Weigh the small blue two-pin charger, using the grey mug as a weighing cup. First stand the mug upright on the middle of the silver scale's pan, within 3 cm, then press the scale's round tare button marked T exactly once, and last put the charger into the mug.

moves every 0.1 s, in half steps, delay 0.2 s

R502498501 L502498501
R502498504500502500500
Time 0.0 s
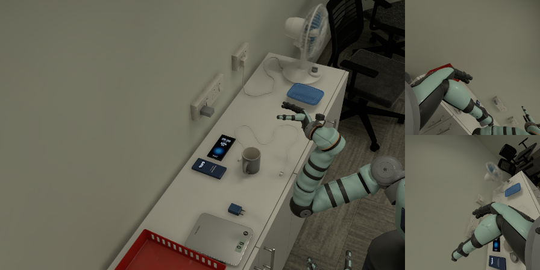C544 R549753539407490535532524592081t513490603i518589604m503590605e566824493 L562761404492494599598481507080t513510603i518411604m503411605e621821336

R503498511504508498500
R503500525510516495500e507522527
R503502542517526491500e514534543 L503496502
R504500556525536489500e520544564
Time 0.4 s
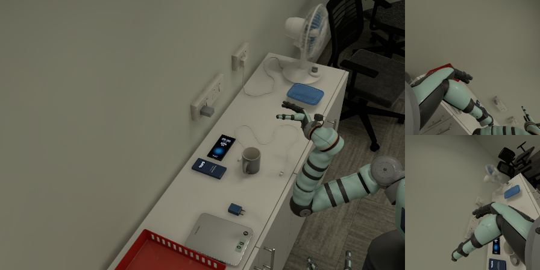C544 R549754541408491539536522591081t513490603i518589604m503590605e566824495 L562762403492494599598481507080t513510603i518411604m503411605e621821336

R504494563538542488500e530552581
R500488566549544485500e543556596
R493480559562544482500e558554610
R478474548575536480500e572548621
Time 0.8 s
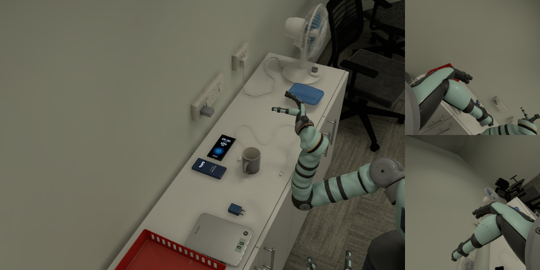C544 R549753554421487560561497579081t513490603i518589604m503590605e570833507 L562762404492494599598481507080t513510603i518411604m503411605e621821336

R455478536583520478500e587538627
R427494524584498476500e598524627
R404522517580472469500e610508623
R393558515568450457500e616490617
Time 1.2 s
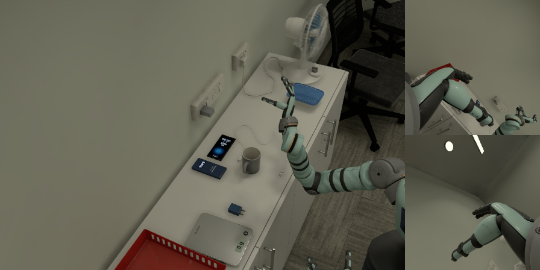C544 R542748564431462562571449549081t513490603i518589604m503590605e585843533 L562761404492494599598481507080t513510603i518411604m503411605e621821336

R398592518554436446500e619470609
R412622526535430435500
R436642536517432422500
R465654542501438414500
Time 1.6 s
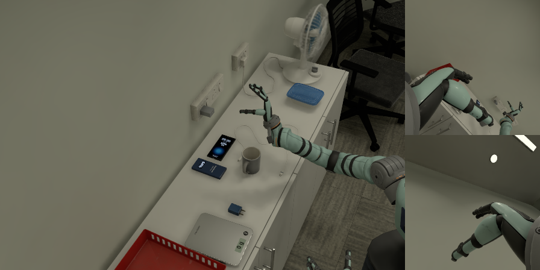C544 R518764566405473512530411535081t513490603i518589604m503590605e609841558 L562761404492494599598481507080t513510603i518411604m503411605e621821336

R494652548485448409500
R520642552476460408500e567392555
R541626553470472410500e546400537
R553604551467484415500e531406526
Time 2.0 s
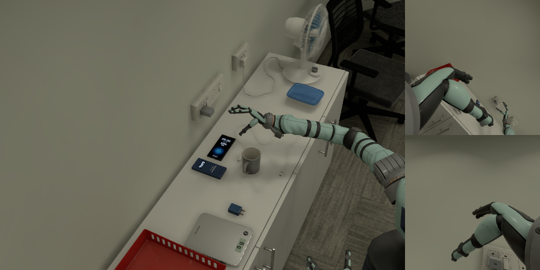C544 R512800574411533469456418536081t513490603i518589604m503590605e630825573 L562761404492494599598481507080t513510603i518411604m503411605e621821336

R560584543469494423500e519412519
R558564535475500433500e509428512
R551546528480504444500e500442504
R543532521485504456500e493452503
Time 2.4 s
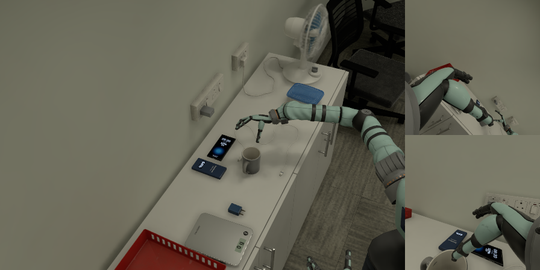C544 R524824584447567448416468544081t513490603i518589604m503590605e638806579 L562762404492494599598481507080t513510603i518411604m503411605e621822336

R531520514489504468500e496468500
R521506508494504482500 L504494498
R512502503498502492500
hold
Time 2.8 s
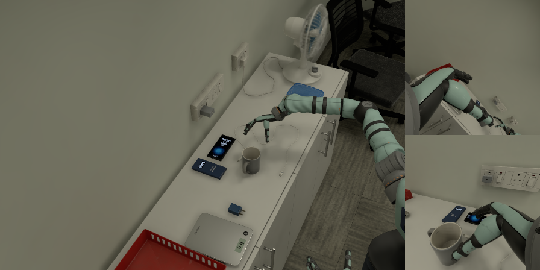C544 R533831588466574441413498549081t513490603i518589604m503590605e638796580 L562762404492494599598481507080t513510603i518411604m503411605e621821336

hold
hold
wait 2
R504492498
hold
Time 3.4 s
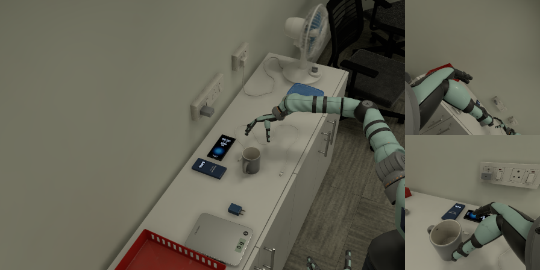C544 R534831589467574441413500549081t513490603i518589604m503590605e638795580 L562761404492494599598481507080t513510603i518411604m503411605e621822336

R504494498
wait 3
Rt500497499i500504498m500502499
Rt500490495i500512494m500508496
Rt498484491i500517490m500513492
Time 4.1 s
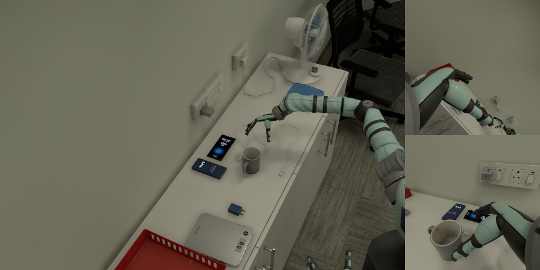C544 R534831589467574441413500549081t513489603i518589604m503590605e639795580 L562761404492494599598481507080t513510603i518411604m503411605e621822336

Rt500484488i500517488m500514490
Rt500489490i500513489m500514489
Ri500509492m500509493
Ri500503496
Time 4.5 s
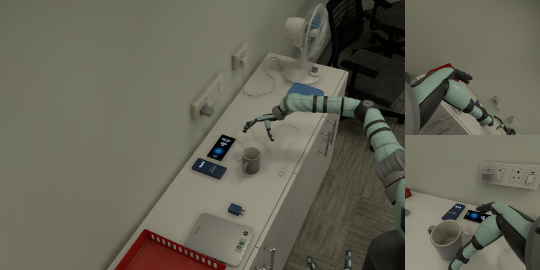C544 R534831589467574441413500549081t512473593i518605595m503604596e639795580 L562761404492494599598481507080t513510603i518411604m503411605e621822336

hold
R502498497t500500501i500498501m500499501
R499504490
R494514482t500503503i500497503m500497503
R491524476t500502502i500499501m500499501
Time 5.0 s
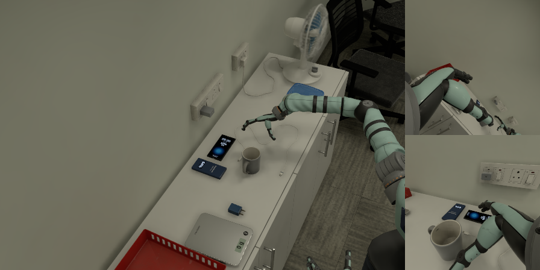C544 R534831588467574441413500549081t512470589i518609590m503610591e639795580 L562761404492494599598481507080t513510603i518411604m503411605e621822336

R487532471t500507504i500496502m500497501
R484538465t500503503i500495504m500495504
R483540462m500495504
R484538465t500501501i500497503m500496504
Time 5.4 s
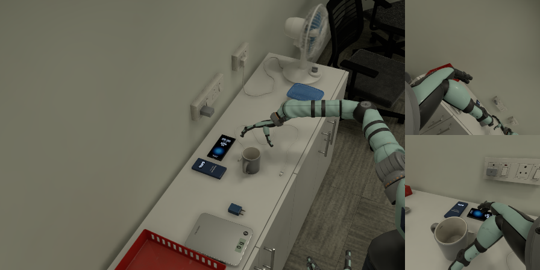C544 R531837584467574441413500549081t512473593i518607592m503608593e637797580 L562761404492494599598481507080t513510603i518411604m503411605e621822336

R486534468t500504503i500495504m500495504
R489526475t500502502i500494504m500495504
R494516482t500502502
R499506490t500502501
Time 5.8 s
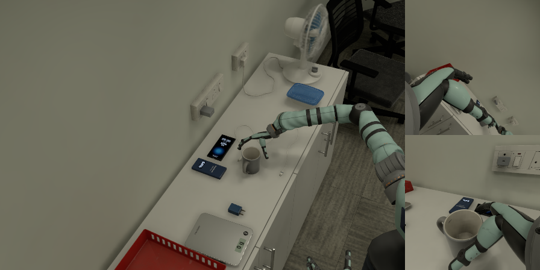C544 R527846576467574441413500549081t512476596i518602597m503602598e633798579 L562762404492494599598481507080t513510603i518411604m503411605e621822336

Ri500497501m500498500
Rt501503501i500495502m500497501
R503496499
Rt501504501i500496502m500496501
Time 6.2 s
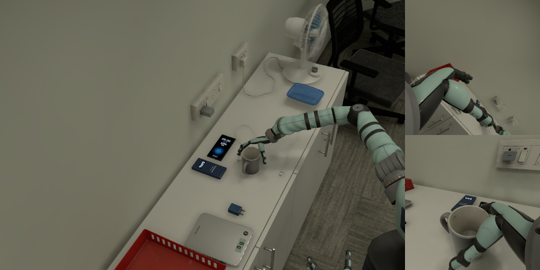C544 R526849574467574441413500549081t512479598i517597600m503598601e632799579 L562761404492494599598481507080t513510603i518411604m503411605e621821336

Rt500504501i500497501m500497501
Rt500503501i500497501m500497501
Rt500502501i500498501m500498501
Rt500502501
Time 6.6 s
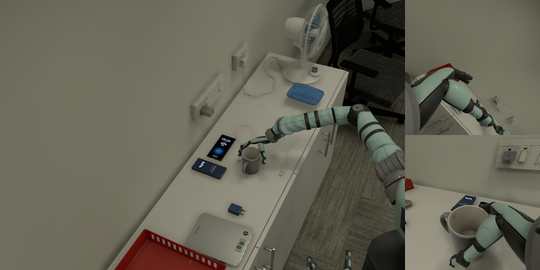C544 R526849574467574441413500549081t513483599i517592602m503594602e632799579 L562761404492494599598481507080t513510603i518411604m503411605e621822336

Rt500502501i500498501m500498501
Rt500502501i500497501m500498501
Ri500497501m500498501
Rt501502501i500498501
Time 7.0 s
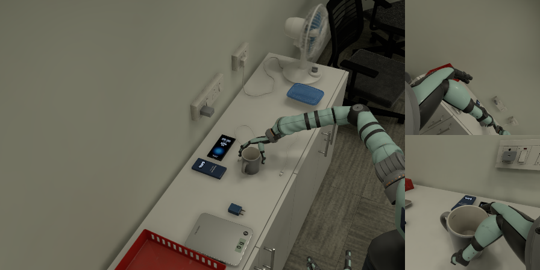C544 R526849574467574441413500549081t512486600i517590603m503592603e632799579 L562761404492494599598481507080t513510603i518411604m503411605e621822336

Rt501505503i500496503m500496502
hold
Rt500505502i500495502m500496501
Rm500497500
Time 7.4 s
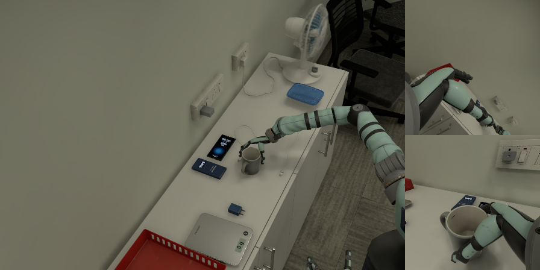C544 R526849574467574441413500549081t513488602i517587605m503588605e632799579 L562761404492494599598481507080t513510603i518411604m503411605e621822336

Rt500503501i500496501m500497500
Rt500506502i500494501m500492500
Rt500510503i500490500
Rt500512503i500491500m500494500
Rt500513503i500492500m500496500
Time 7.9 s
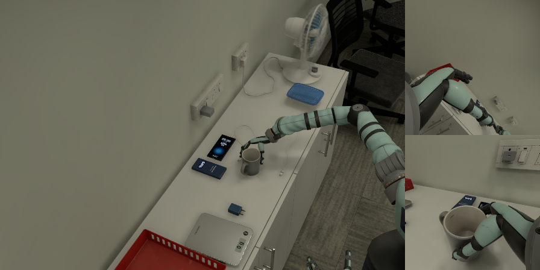C544 R526849574467574441413500549079t512491603i517583606m504582606e632799579 L562761404492494599598481507080t513510603i518411604m503411605e621822336

Rt500513503i500491501m500495500
Ri500490501
Rt500514503i500489501m500494500
hold
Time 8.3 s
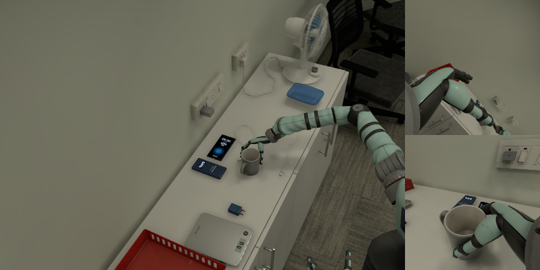C544 R526849574467574441413500549075t512494604i517581605m504580606e632799579 L562761404492494599598481507080t513510603i518411604m503411605e621822336

Rt500517503i500487501m500492500
Ri500485501
Rt500518502m500491499
Rt500518502i500484501m500490499
R501492498t500518502i500483501
R502480497500498500500t501519502i500483501m500490500e496486500
R500464493t501521502i500482501
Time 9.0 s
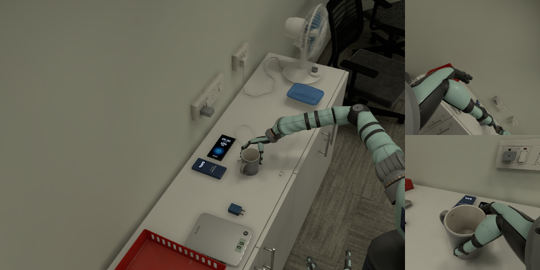C544 R526849574467574441413500549072t512496605i518581605m504580605e632799579 L562762404492494599598481507080t513510603i518411604m503411605e621822336

R496442484500496500500
R492430472500492500500t502522503i499482501m500489500
R479436450499488502500
R468454429499486502500
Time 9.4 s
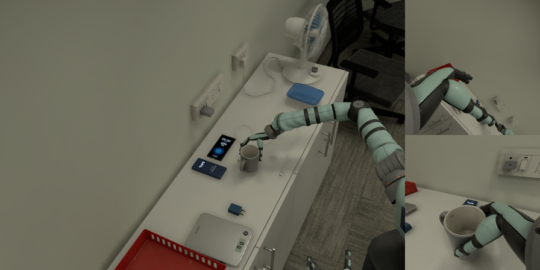C544 R525841572469574440412501547072t511496605i518581605m504580606e631794579 L562761404492494599598481507080t513510603i518411604m503411605e622821336

R462474416500486500500t503521502
R460488411500486500500
R460492408499484502500e434464474
R463494410499486502500e433466471
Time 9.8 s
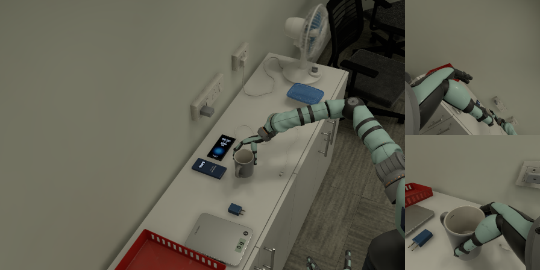C544 R517834556475574437407501537072t512496605i517581605m503580606e624788577 L562762404492494599598481507080t513510603i518411604m503411605e622821336

R469492423500488500500e445484476
R474490438502490501500e460508485
R475492441501490503500
R469494428499488502500
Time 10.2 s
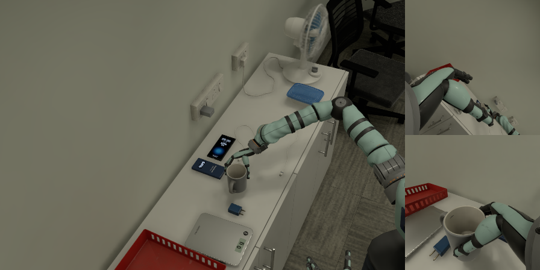C544 R508834538482574435404501528072t512495605i517580605m503579606e611782572 L562762404492494599598481507080t513510603i518411604m503411605e621821336

R464494413500486500500
R459494405500486500500
R458494402499486502500
R459494405499486502500
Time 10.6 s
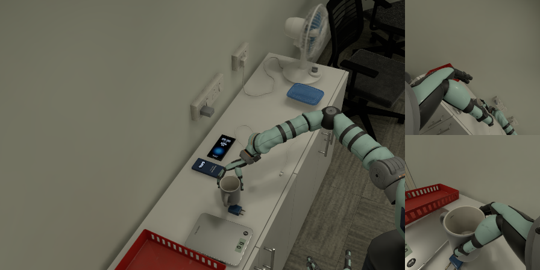C544 R501833522488574434402500519072t512495605i517580605m503579606e601791569 L562761404492494599598481507080t513510603i518411604m503411605e621821336

R461494406500484500500
R460498408500484500500
R463506414499486502500
R473520432499490502500
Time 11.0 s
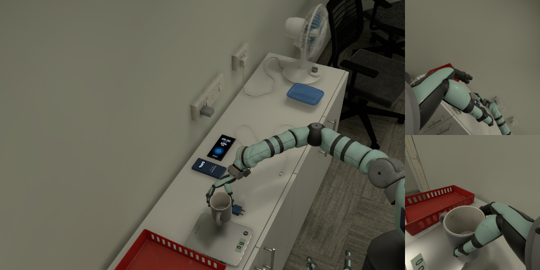C544 R491833502496574433400501507072t512495605i517580605m503579606e587803559 L562761404492494599598481507080t513510603i518411604m503411605e621821336

R484532453499492502500
R493530473
R498520487501498503500
R502508497
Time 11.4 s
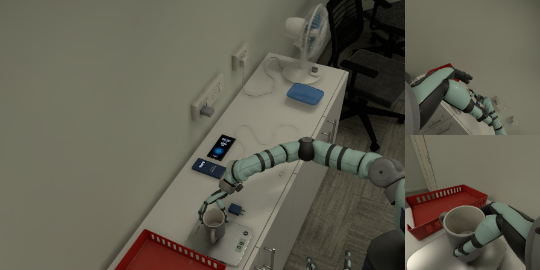C544 R485839489501574432400501499072t512495605i517580605m503579606e578810548 L562762404492494599598481507080t513510603i518411604m503411605e621821336

R503498499500500500500
hold
hold
R504496498
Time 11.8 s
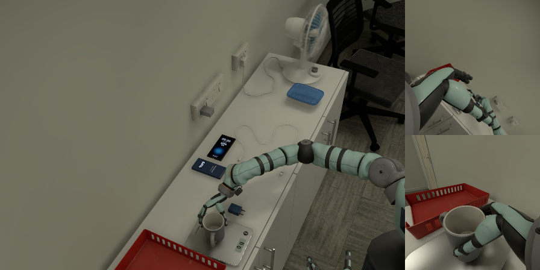C544 R485842488501574433400500499072t512495605i517580605m503579606e577812546 L562761404492494599598481507080t513510603i518411604m503411605e621821336

R505500499
R504504500
R503504499
R503504499
R503504499t501521502
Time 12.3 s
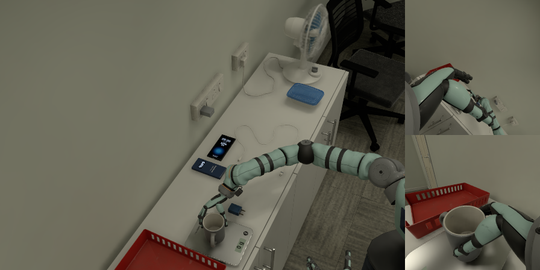C544 R485843488501574433400500499072t512495605i517580605m503579606e577813546 L562762404492494599598481507080t513510603i518411604m503411605e621821336

R503504499
R504508500
R503494499
hold
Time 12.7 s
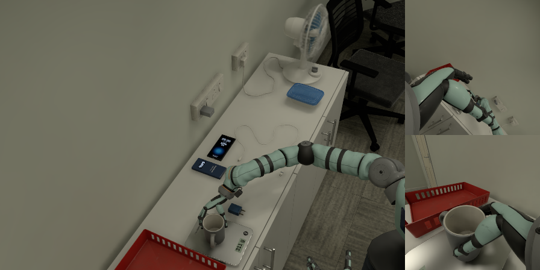C544 R485844488501574432400500499072t512495605i517580605m503579606e577814546 L562761404492494599598481507080t513510603i518411604m503411605e621821336

hold
hold
hold
hold
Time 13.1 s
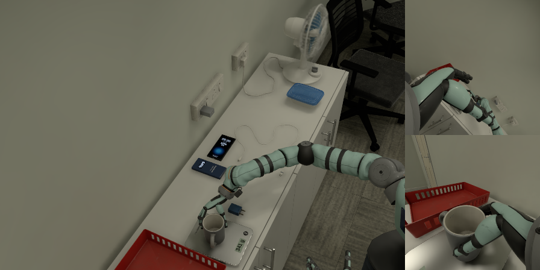C544 R485844488501574433400500499072t513495605i517580605m503579606e577814546 L562762404492494599598480507080t513510603i518411604m503411605e621821336

R504496498t500516503i500487501m500493500
Rt500505501i500496500m500498500
Rt501500500i500501500m500501500
Rt500499500i500501500m500501500
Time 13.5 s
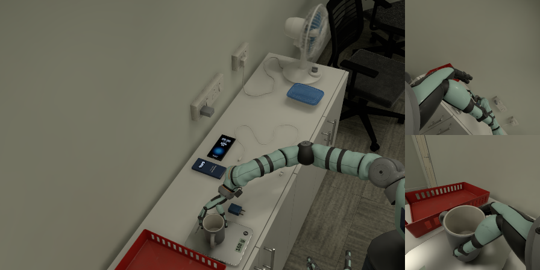C544 R485844488501574433400500499072t512494605i517580605m503579606e577814546 L562761404492494599598481507080t513510603i518411604m503411605e621821336

Rt500499500i500501501m500501500
Rt500499500i500501501m500502500
Rt501497499i500505500m500507500
Rt501490495i500512495m500513497
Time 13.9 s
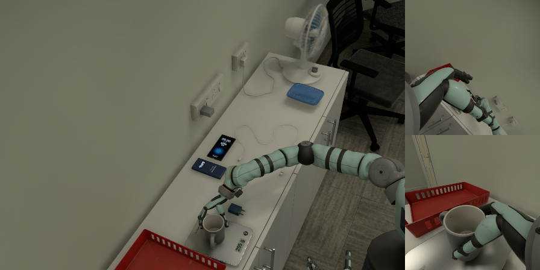C544 R485844488501574433400500499078t512491604i517583605m503581606e577814546 L562761404492494599598481507080t513510603i518411604m503411605e621821336

Rt499487493i501513494m500513496
Rt500491494i501514492m500508496
Rt500499499i501508495
Rt502504502i500501499
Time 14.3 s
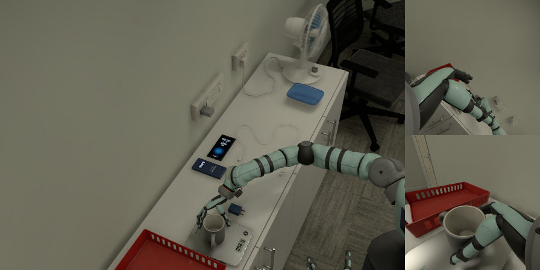C544 R485844488501574433400500499081t513482600i517592603m503593604e577814546 L562762404492494599598481507080t513510603i518411604m503411605e621821336

R503494502t502503502i500498500
R503488507
R502476515t501500500i500502498
R505462526t498501500
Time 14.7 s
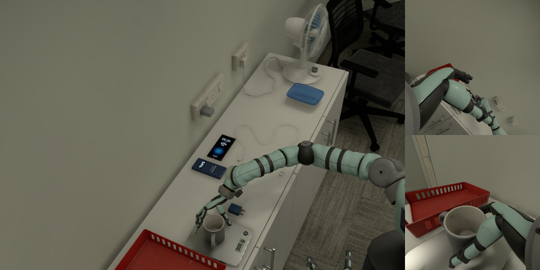C544 R485844488501574433400500499081t514482599i517594602m503596602e577814546 L562761404492494599598481507080t513510603i518411604m503411605e621821336

R507452535502498501500i500503498
R515450533509494505500t499501500
R525452524515488509500t500502501m500499501
R533466511522484513500i501503498
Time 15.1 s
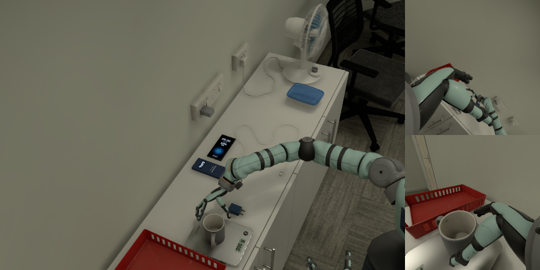C544 R485837494501574433400500498081t513483600i517593603m503596602e578810549 L562761404492494599598481507080t513510603i518411604m503411605e621821336

R537482497526480516500t500502501i501500499m500498501
R538490491526480516500m500498501
R538492488526480516500t500502501i500499500m500497501
R539492486527480517500i500499500m500499500
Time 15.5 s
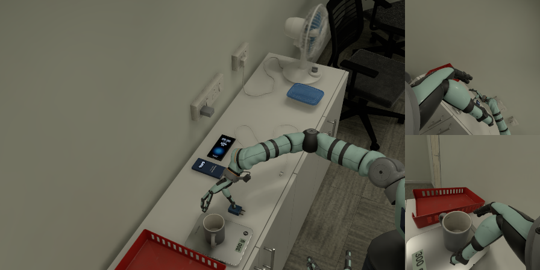C544 R492831497500584445401492487081t513485601i518592603m503595603e582805554 L562761404492494599598481507080t513510603i518411604m503411605e621821336

R539492486527480517500t500507502i500496501m500497500
R541494487526478516500t500501501i500502499m501500500
R539494489526478516500t500504501i500499500m500498501
R539494489526480516500t500498500i500505498m500500501
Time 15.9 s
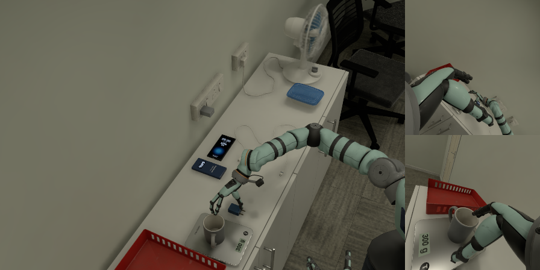C544 R499830495496593464406484470081t513488602i518586605m503592603e585801558 L562761404492494599598481507080t513510603i518411604m503411605e621821336

R539494486526480516500t500501500i500502499m500501500
R539494486526480516500t500508502i500497501m500498500
R541494487526480516500t500502501i500503499m500496501
R539496489527480517500t500501501i500501500m500499501
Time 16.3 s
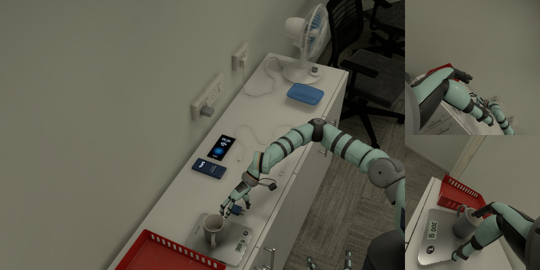C544 R507830493488598482415481452081t513489603i517584606m504592604e588797561 L562761404492494599598481507080t513510603i518411604m503411605e621821336

R538498488527480517500t500495499i500504499
R535500488527480514500t500501500m500497500
R532506489527480514500t500503501i500499500m500495501
R527516490526480516500t500500501i500501500m500499500
